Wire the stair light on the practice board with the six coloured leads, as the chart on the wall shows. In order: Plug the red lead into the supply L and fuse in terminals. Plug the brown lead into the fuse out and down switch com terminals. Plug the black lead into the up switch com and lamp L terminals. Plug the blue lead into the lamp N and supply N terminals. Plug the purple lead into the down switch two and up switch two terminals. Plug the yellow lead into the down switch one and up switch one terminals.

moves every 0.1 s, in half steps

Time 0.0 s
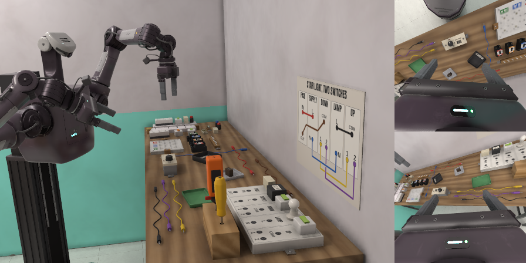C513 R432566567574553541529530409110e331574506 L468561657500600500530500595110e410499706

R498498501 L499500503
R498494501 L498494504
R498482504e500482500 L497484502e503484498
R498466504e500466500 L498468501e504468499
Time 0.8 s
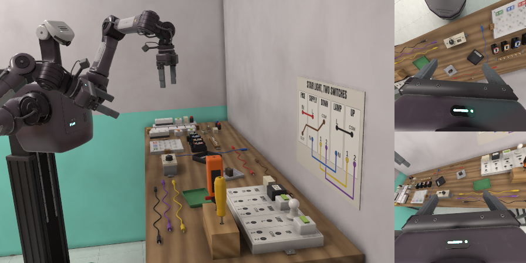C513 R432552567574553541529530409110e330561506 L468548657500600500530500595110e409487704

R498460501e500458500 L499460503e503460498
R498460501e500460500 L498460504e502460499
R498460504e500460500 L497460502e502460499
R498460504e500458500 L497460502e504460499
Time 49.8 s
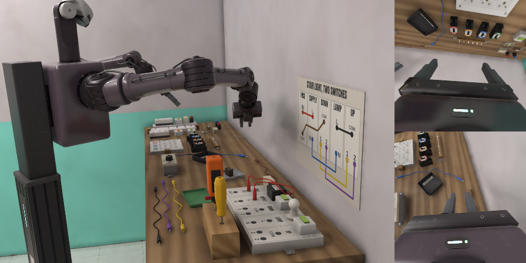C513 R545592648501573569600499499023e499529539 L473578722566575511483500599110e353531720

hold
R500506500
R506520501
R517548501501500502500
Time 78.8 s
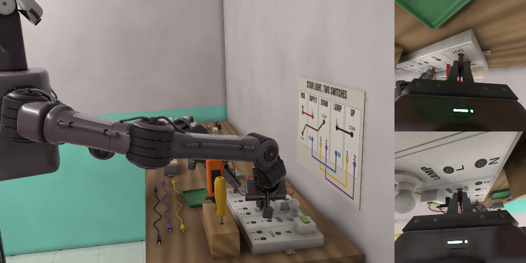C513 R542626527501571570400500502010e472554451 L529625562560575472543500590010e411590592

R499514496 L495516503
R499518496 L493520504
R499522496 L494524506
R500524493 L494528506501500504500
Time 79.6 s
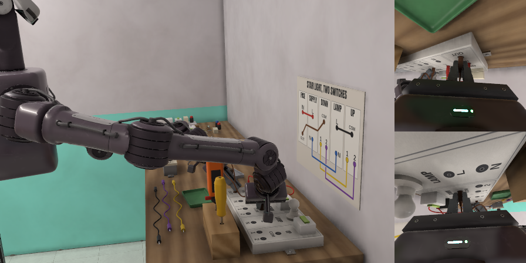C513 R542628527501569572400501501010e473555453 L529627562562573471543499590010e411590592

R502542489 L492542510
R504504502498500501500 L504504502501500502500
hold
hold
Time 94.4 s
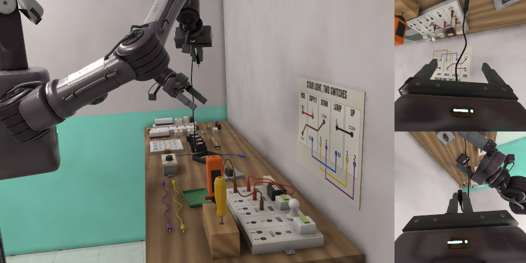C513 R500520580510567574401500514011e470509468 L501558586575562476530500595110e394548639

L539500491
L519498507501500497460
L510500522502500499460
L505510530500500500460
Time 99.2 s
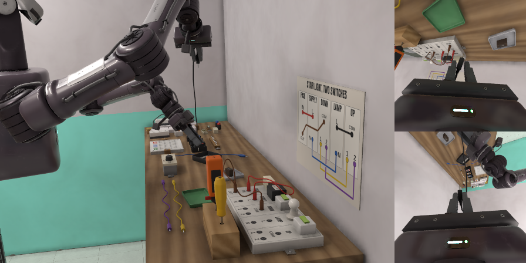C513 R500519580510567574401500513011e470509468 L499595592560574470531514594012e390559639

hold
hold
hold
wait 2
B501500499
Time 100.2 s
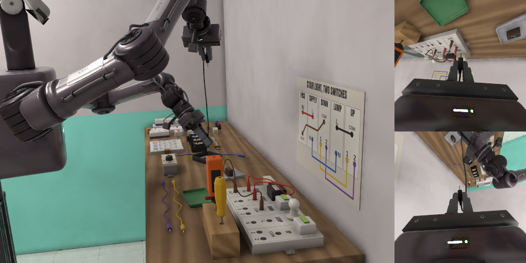C513 R511519575516567573402500522011e471509467 L511594586557574465538514591010e403559642

B538514448
B538514449
L492494496500500500500 B534512454
B525509465
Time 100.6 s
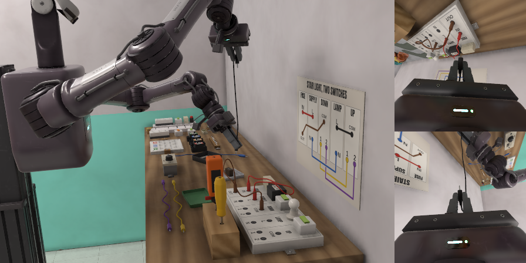C513 R532520564526567570407500536011e476509462 L533595575550575457551514585010e435559645

B515505478
hold
hold
hold
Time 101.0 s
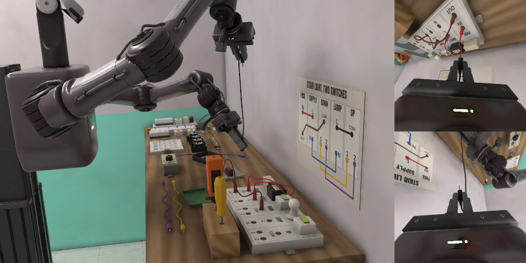C513 R534519560528567569408500538011e477509459 L535594572550574456553514583010e443559646

hold
hold
hold
hold
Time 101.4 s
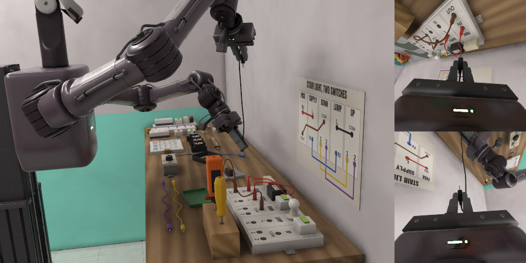C513 R535520561528567569408500538011e477509460 L536595572550575456553514583010e443559645

hold
hold
L497498499
hold
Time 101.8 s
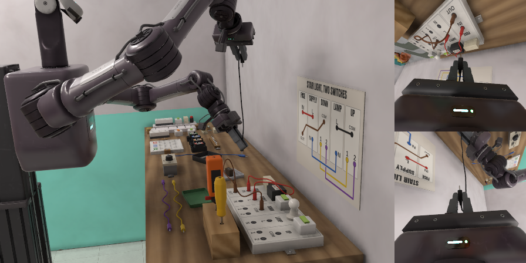C513 R534519560528567569408500538011e477509460 L536595572550575456553514583010e443559645

R499502496 L498500497
R498508489499500503500 L499500491500502500500
R497520478499502506500e496502483 L498500482499506503500
R500546452497504509500e492512462 L500502464498510508500
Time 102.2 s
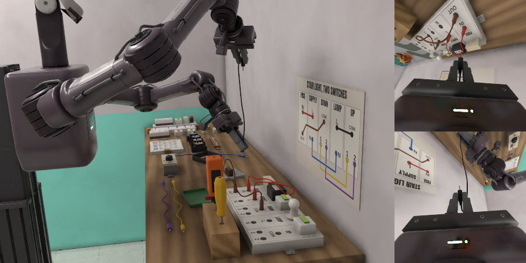C513 R535523557527568568408498539011e476509458 L536595569547575454556516582010e444559644

R502570427495506515500e493528449 L501504447498514511500
R504588411496508519500 L502506434497518514500
R505592406494510520500 L504506430497520514500
R503594407493510522500e483530449 L503508431496520512500
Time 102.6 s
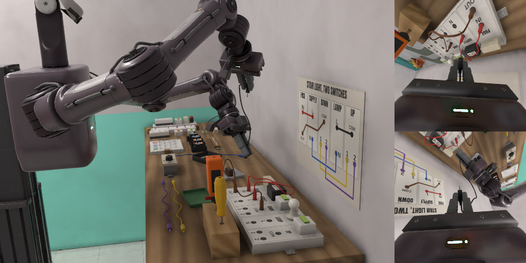C513 R536542538521574564412486546011e474518445 L537597555532578446565523573010e454558634

R500594409492510520500e481524453 L502506434494520513500
R500592409492510520500e482528459 L499506433494520513500e544474435
R502594408492510520500e485530467 L501504432494520513500e541464432
R503594410492510520500 L502504434494520513500e540466423
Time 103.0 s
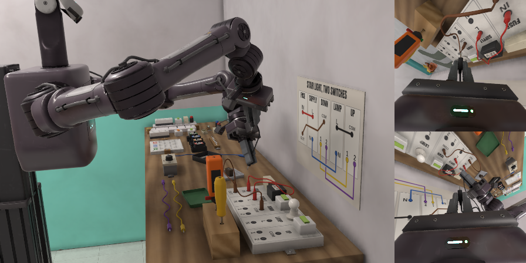C513 R537564518514580558419476553011e469524434 L538598540515578439572534561010e463553621

R503594410490512518500 L502504434493520512500e539468414
R503592410490512518500e488512482 L502506434493520512500e533460401
R502588412490510518500e492508488 L500506438494518513500e529450388
R502572427493510514500e497512495 L497504449495516511500e518456385
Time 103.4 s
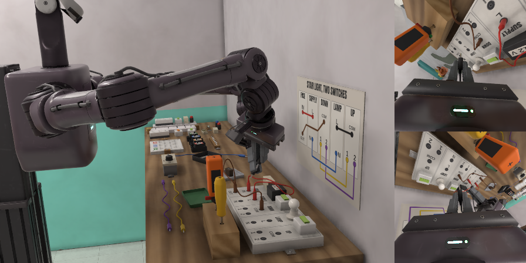C513 R538584498507585552428469561011e466528429 L539600525497576435576544548010e470544601

R499562441493508512500 L500504460496512508500e507468383
R501558447492508510500 L500504464494510506500e497480380
R502564448492508510500 L504504462494510506500e488498395
R502570453494508509500 L501512458496510505500e488518427
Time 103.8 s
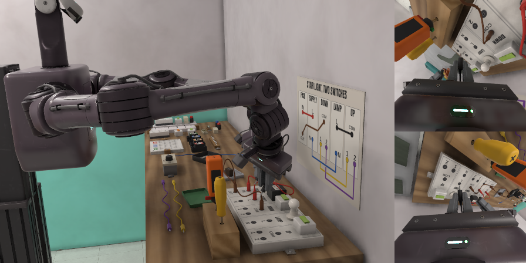C513 R539598486503588547434466567011e465531428 L541602516488573433578549539010e470540578

R506564477496504501500 L496526469497508499500e494526468
R510554501501502490500 L498540479498504489500e499522503
R514552514504500473500 L504550488500500474500e507516543
R518550520506500458500 L507552488501498458500e512522576
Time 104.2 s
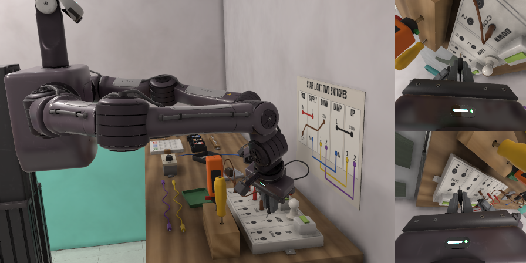C513 R542611485514587548431474567011e464537426 L543612510496574433585538537010e470543578

R519546518509500448500e451548455 L508546487505500449500e507530587
R518540517510500446500 L510540486508500447500
R515534512505502453500 L508536487509498456500
R514522510504502466500 L508526490508498468500
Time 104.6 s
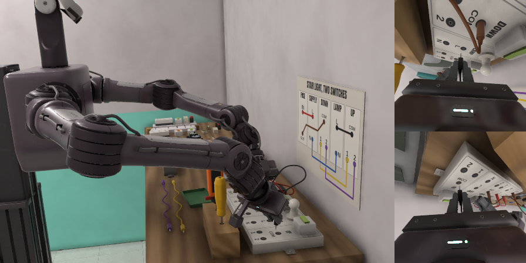C513 R546620488543574552426496567011e453545417 L545620507522575437592505538010e470549595

R507512507502502482500 L505518497503500483500
R501506504500500493500 L500510500501500494500
hold
R497498502
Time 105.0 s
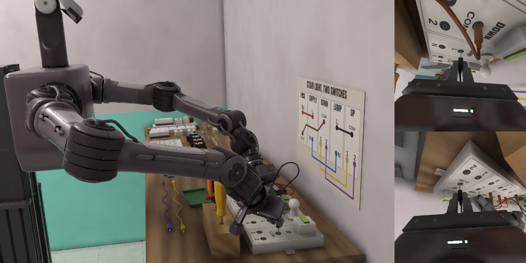C513 R547622489547571552426500567011e452547416 L546622507526574438592500539010e470551596

hold
hold
hold
hold
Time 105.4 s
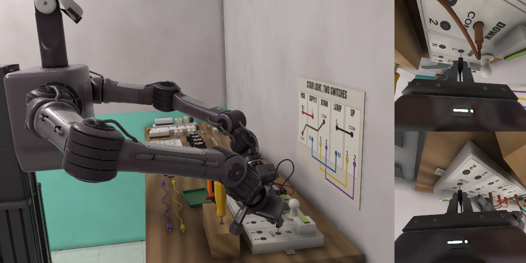C513 R547622489547571552426500567011e452547416 L546622506526574438592500539010e470551596

R498498504 L496498505
R497498507
L496496505
hold
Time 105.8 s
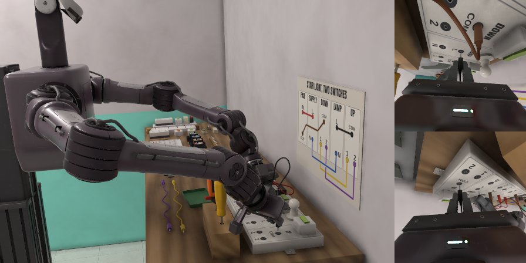C513 R547622490547571552426500567011e452547417 L546622507526574438592500538010e470551596

hold
hold
hold
hold
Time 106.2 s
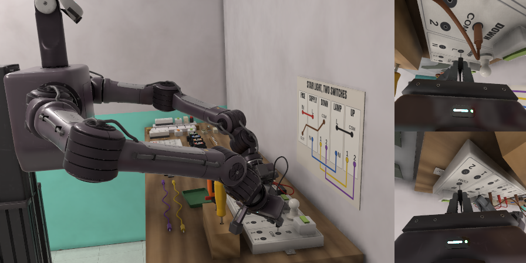C513 R547622489547571552426500567011e452547417 L546622507526574438592500538010e470551596

hold
hold
hold
hold
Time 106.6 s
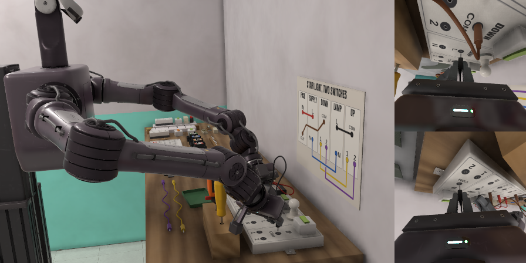C513 R547622489547571552426500567011e452547417 L546622507526574438592500538010e470551596

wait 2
R498498501 L497502499499500498500
R499500503 L499504496496500498500
R499504503502500499500 L498506497
R498506501 L497506499499500498500
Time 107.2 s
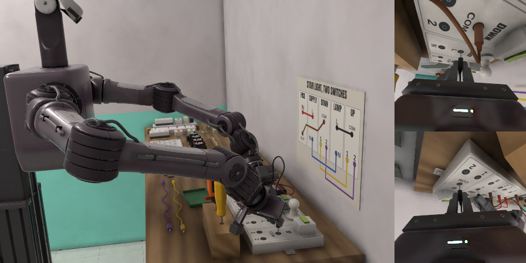C513 R547622490547571552426499567011e453547417 L546623506526573437592500539010e469552596

R498506501 L496508501
R497506502 L496508501
R497504502
R498502501
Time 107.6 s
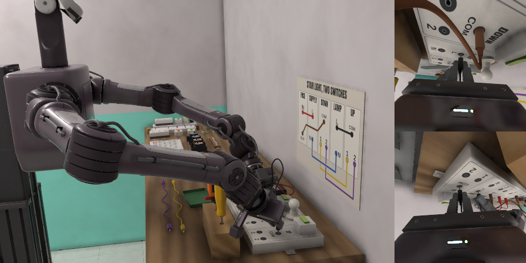C513 R547624490547571553426499567011e453548417 L546625506527573437592499539010e469553596

hold
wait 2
R498500501 L497502502
R498504501498502501500 L497504502
R498508501 L498508504
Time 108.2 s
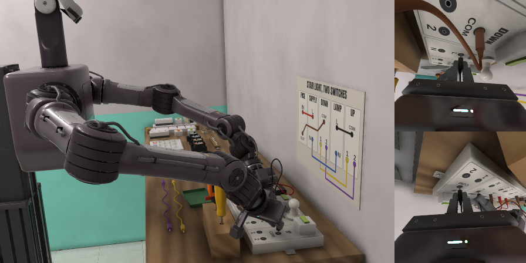C513 R547624490547571552426499568011e453548417 L546625506527573437592499538010e469553596

R497510499 L498510504
R496512498 L498512504
R496512498 L499514506
R496516498 L497518507
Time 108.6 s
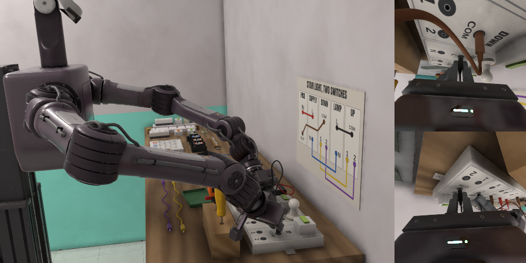C513 R547626490548571552426499568011e453549417 L546626506527572436592499538010e469554595

R498520497497500502500 L498520508
R497524495 L498524508
R497522495 L499524510504500502500
R496526493 L498526511
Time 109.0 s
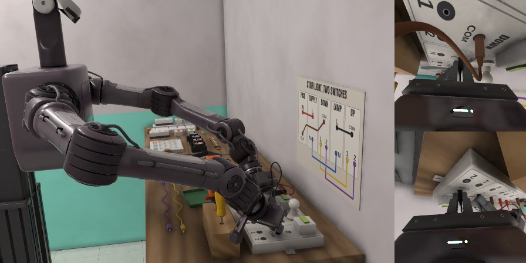C513 R547627490548570553426500567011e453549418 L546627506527572436593499538010e469555595

R496530493 L499532513
R496534493 L499536513
R496540491 L500542514
R503504501500500500500 L503504501500500500500
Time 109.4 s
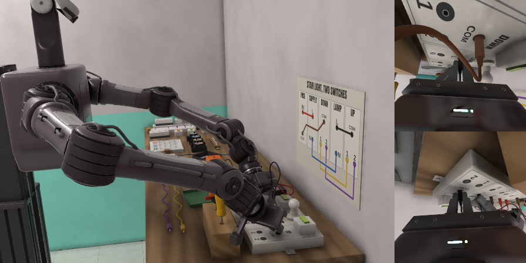C513 R547627490549568554426500567011e453550418 L546627506527571435593499538010e469556594

hold
hold
hold
hold
hold
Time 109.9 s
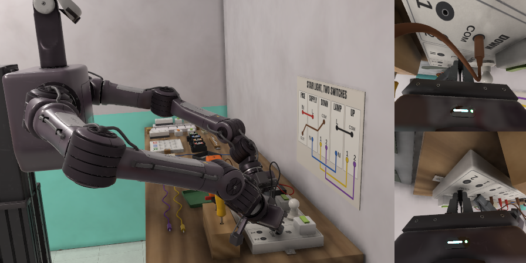C513 R547627490549569554426500567011e453550417 L546627506526571435593500537010e469556595

R503496501 L504498502
R503492501498500501510 L504494502500500500510
R501492502500500500508 L502494503499498498508
hold
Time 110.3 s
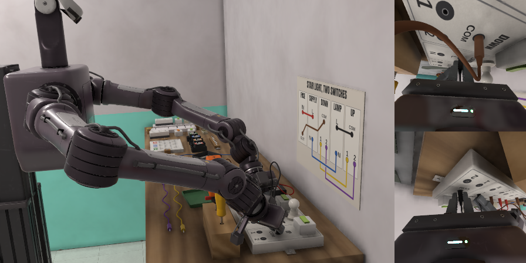C513 R548627489548569554426499567020e453550417 L546627506526571435593500538014e469555595

R501492502
hold
L497496502
R494494499 L495494503
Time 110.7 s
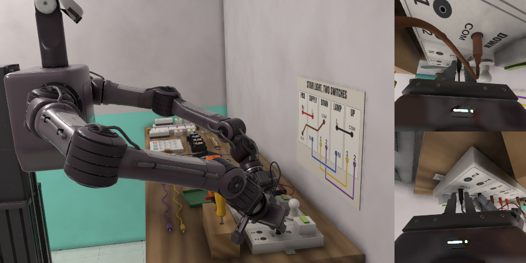C513 R548626490548569554426500567019e453549417 L547627506527571435592499538018e469555596

R486484490 L493484514
R480470480 L488472525
R470450472497498499500 L484460530500502500500
R462436468498492501500 L484452527
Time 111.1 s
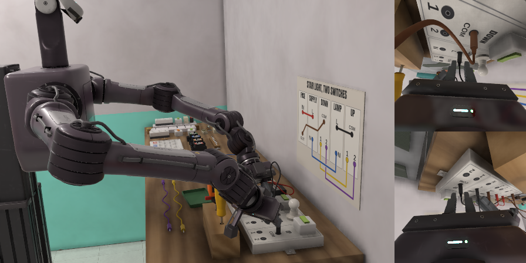C513 R543618484548569554425501566019e447547413 L544620511527571435593499538018e468553603

R463426469498478501500 L488436518503510501500
R467420479498464501500 L491422508503522501500
R475422502499454503500 L493418507503536501500e512436471
R486428526499450503540 L491426515501546502500
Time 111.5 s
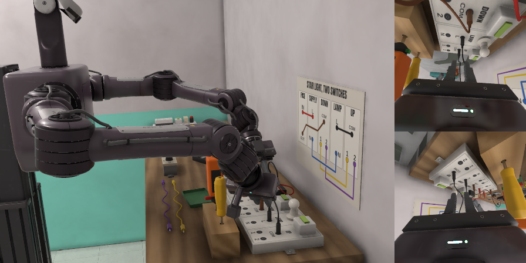C513 R537602482531570564410500543019e443542411 L543604513513573432598499518018e469542604

R500434550501462502540 L490444535500548500500
R509440568499482503540e555480536 L490468554498548497500
R516444571493514504540e541482523 L494482564499544484500
R521444568491544504540e526484521 L496488567501538468500
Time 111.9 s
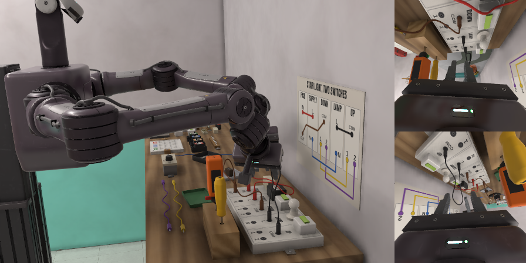C513 R540589495527573563409499541057e452538416 L543598525496572431598491484018e470533599

R523446564492564503540 L495494568504536455500
R522446559494568502540 L500496569506538443503
R519456547497558499540 L505496569510538438500
R516468535499544498533 L507496569511540437500
